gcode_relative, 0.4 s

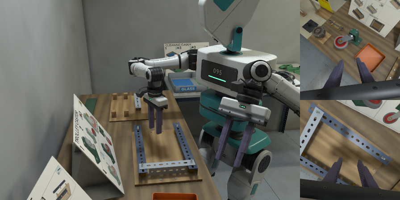R 411 -110 118, 1 1 -100, -6 -100 -1, 50. L 504 364 270, 49 13 -87, 26 -97 0, 43. Base. Camera 1032 738 728, -52 -75 -41, -82 58 -2

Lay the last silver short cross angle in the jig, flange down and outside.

T1 G91 G1 X-35.9 Y-85.8 Z3.5 A0.0 B-0.1 C12.7 S50.5
